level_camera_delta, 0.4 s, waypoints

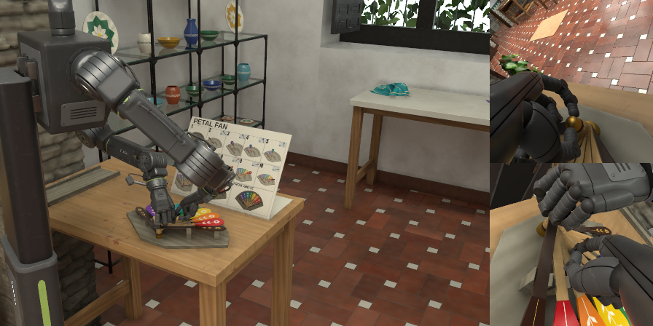R -157 753 1429, -1 100 0, -93 -1 36, 0, tips 27 66 79, 24 92 102, 4 34 54, -8 31 49, -19 32 45. L -249 750 1395, 0 100 0, -41 0 91, 2, tips 8 -28 91, 21 -47 92, 5 -38 64, -8 -34 58, -18 -33 51. Base. Camera 1639, 1 36 93, 100 -2 0

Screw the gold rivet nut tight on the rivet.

R501502500500500499500t501499500i500496502m500500500r500500501l500500500 L500500500500501500506t500504499i501495500m500500500r500500500l500500500 B500500500
